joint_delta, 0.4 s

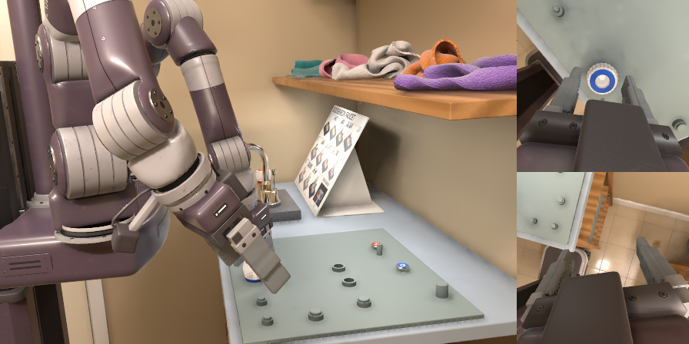R joints 68 -6 35 116 48 48 -131, 276 -394 187, 50 23 -83, 43 -90 1, 94. L joints -51 22 34 103 -32 27 128, 309 -36 45, 16 18 -97, 75 -67 0, 62. Torso joints 712. Base. Camera 230 -970 423, 10 97 -21, 99 -12 -6

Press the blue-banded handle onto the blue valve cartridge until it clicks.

R500501501500501500498500 L500508510493488490513500 B500500500
